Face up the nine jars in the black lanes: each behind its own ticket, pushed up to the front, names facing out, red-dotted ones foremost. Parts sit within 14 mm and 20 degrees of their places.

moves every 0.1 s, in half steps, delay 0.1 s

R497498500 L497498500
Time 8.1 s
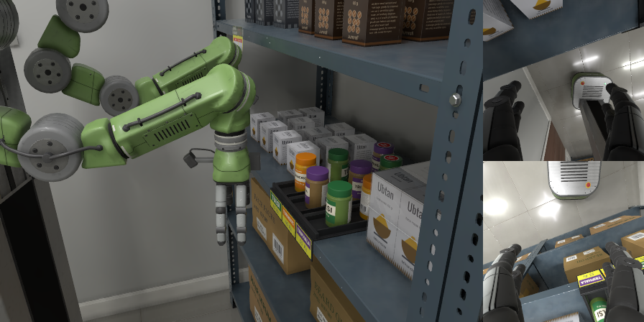C522 R489603425500600500508500600126t518426647i518574647m482574647r482426647e415558413 L485603538500600500492500400126t518574647i518426647m482426647r482574647e416561512

B498500504
B494501514
R497500500 B489502528
B483502542
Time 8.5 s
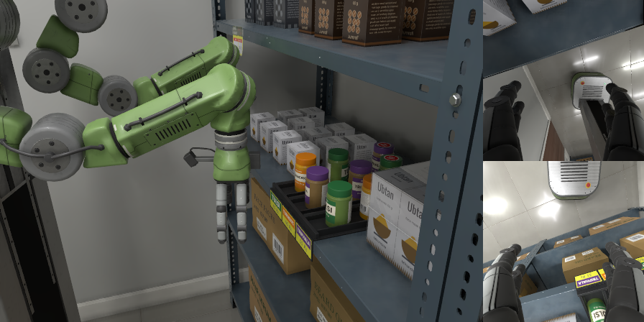C522 R489604428500600500506500600126t518426647i518574647m482574647r482426647e415558413 L482604541500600500494500400126t518574647i518426647m482426647r482574647e414560513

L494498502 B477502555
B473503565
B471503572
B469503576
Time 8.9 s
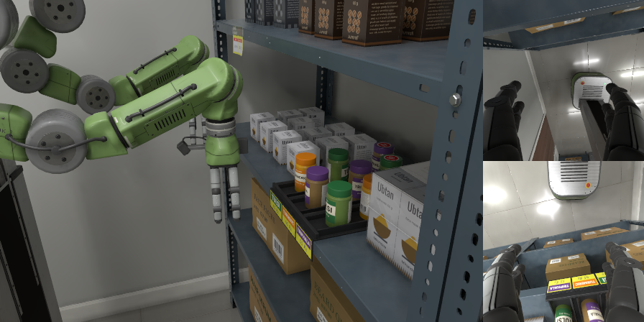C522 R483603449500600500489500599126t518426647i518574647m482574647r482426647e413558420 L458603558500600500511500401126t518574647i518426647m482426647r482574647e397560518

B468502578
B469502576
B471502572
B474503564
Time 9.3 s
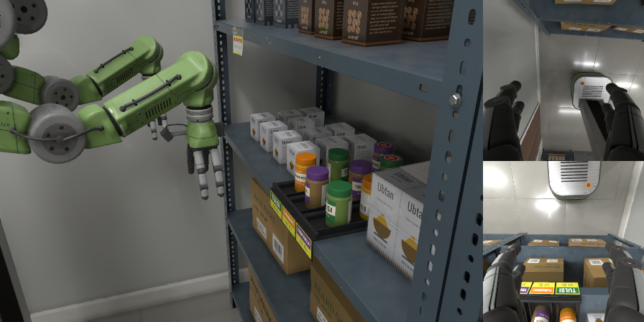C522 R470603473500600500468500595126t518426647i518574647m482574647r482426647e408558430 L421603575500600500532500405126t518574647i518426647m482426647r482574647e371560523

B477503555
B482502543
B488501529
B495501514
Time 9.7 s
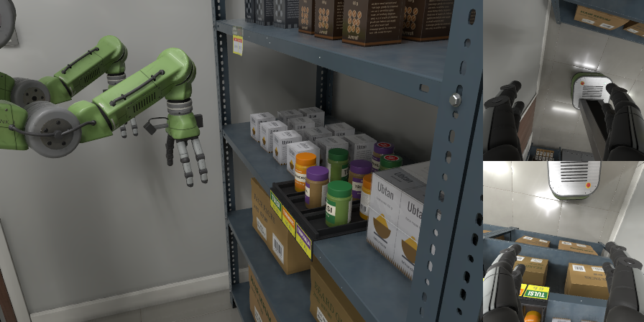C522 R458603488500600500454500589126t518426647i518574647m482574647r482426647e403558437 L395603581500600500546500411126t518574647i518426647m482426647r482574647e351561522

hold
hold
hold
hold
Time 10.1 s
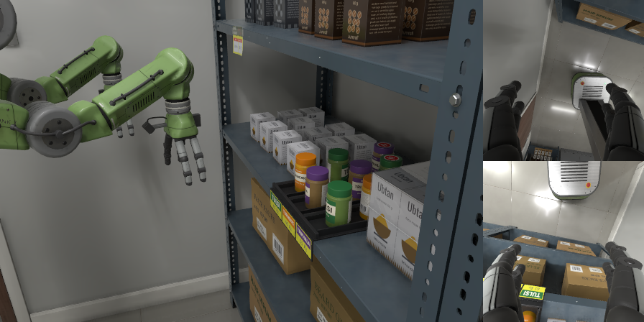C522 R458604489500600500453500588126t518426647i518574647m482574647r482426647e402558438 L393603581500600500547500412126t518574647i518426647m482426647r482574647e348561522

hold
R537500498500484487500t500501500i500499500m500499500r500501500 L496498498
R584506495498466473500t500507500i500494500m500494500r500506500 L503498500
R625514472494456461500t500512500i500488500m500488500r500512500 L510500502
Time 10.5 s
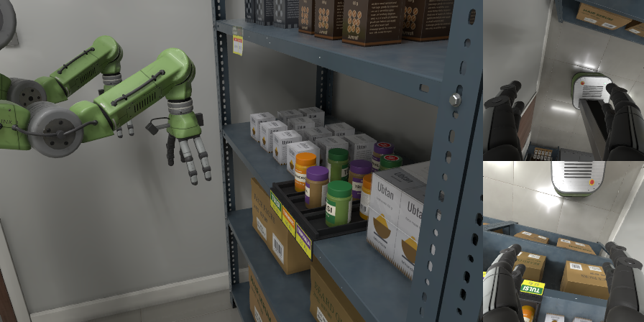C522 R463604489505600500447503585126t518427647i518573647m482573647r482427647e403558438 L393603582500600500547500412126t518574647i518426647m482426647r482574647e349561522

R641518441489458455500t500511500i500489500m500489500r500511500 L511500504
R642516401482466453500t500509499i500489499m500489499r500510499 L511500504
R632512373477476454500t500506500i500490500m500490500r500510500 L510496502
R615510353470480457500t500505500i500496500m500496500r500504500e490524466 L507496502
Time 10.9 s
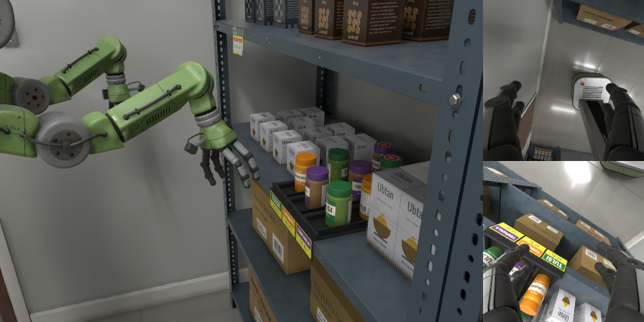C522 R492607475535594496430529566102t518441647i518558647m482558647r482441647e406563437 L396604583500600500547500412126t518574647i518426647m482426647r482574647e350560523

R604506347464480460500t500505500i500496500m500496500r500504500e486518467 L507498502
R591504340458478462500t500504501i500486500m500486500r500514500 L508500504
R580498336452478464500t500497500i500499500m500499500r500501500 L505500503
R565486327439480467500t500501500i500501500m500501500r500499500
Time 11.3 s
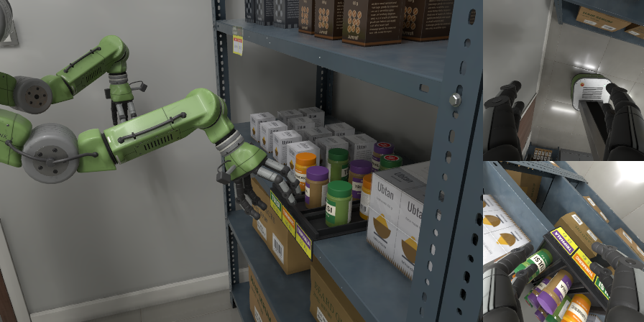C522 R513608443559578481434561544086t518446647i518549647m482549647r482451647e404567431 L397603584500600500547500412126t518574647i518426647m482426647r482574647e351560525

R548472323429482470500
R531454324416484476500
R519440331405484482500
R509430353397482489500
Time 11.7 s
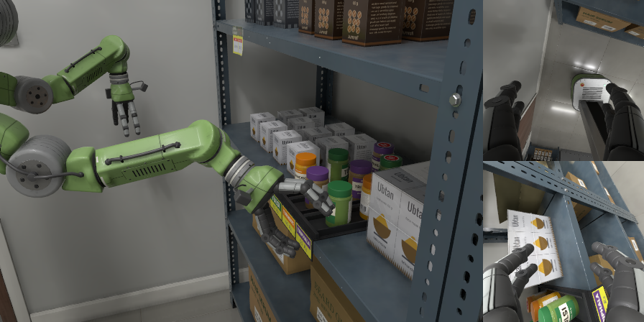C522 R524601407575550457444583497090t518447647i518552647m482552647r482447647e400572426 L397603584500600500547500412126t518574647i518426647m482426647r482574647e351560525

R502428377394480497500
R499432408393478505500
R499438433395476511500
R499452462402470516500
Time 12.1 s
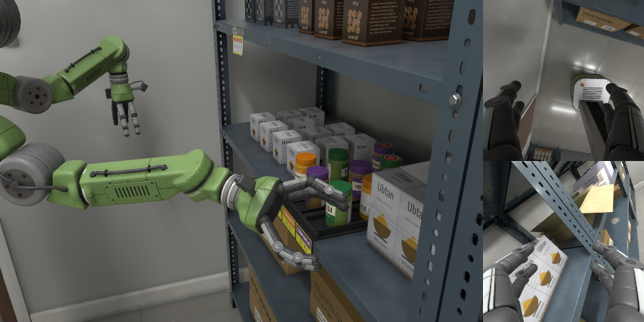C522 R525586384584513447450556434090t518447647i518553647m482553647r482447647e396575424 L397603584500600500547500412126t518574647i518426647m482426647r482574647e351560525

R502466483407466519500
R502478509413462520500
R502480527417460519500
R501474548419456518500
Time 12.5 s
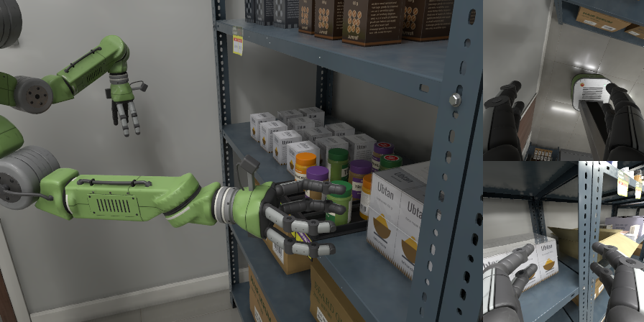C522 R526579383595496468467496406090t518447647i518553647m482553647r482447647e393576423 L397603584500600500547500412126t518574647i518426647m482426647r482574647e351560525

R501466567416454515500
R499462587411452511500
R497462603408450508500
R495464623409446505500
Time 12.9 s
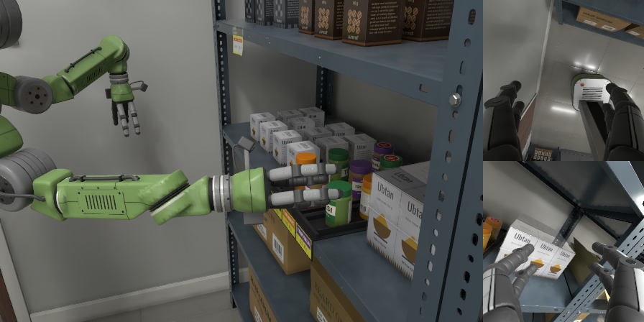C522 R527573399600497502500438422090t518447647i518553647m482553647r482447647e392577423 L397603584500600500547500412126t518574647i518426647m482426647r482574647e352560525

R494468640412442503500
R487474651412440500500e519486498
R479480654412440497500e523480499 Le500500500
R471488651411438496500
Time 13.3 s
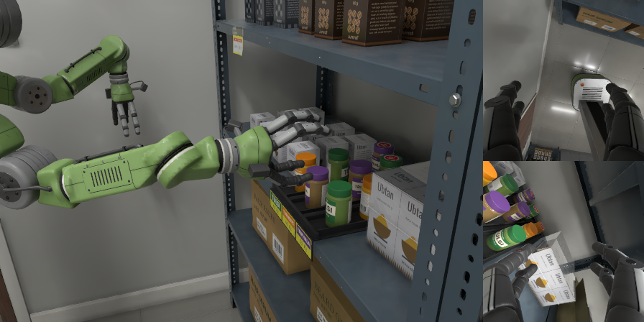C522 R525568428591513539522405480090t518447647i518553647m482553647r482447647e394575423 L397603584500600500547500412126t518574647i518426647m482426647r482574647e351560525

R466494642411438493500
R462496627411440490500
R458498612411442490500
R457502590409446490500
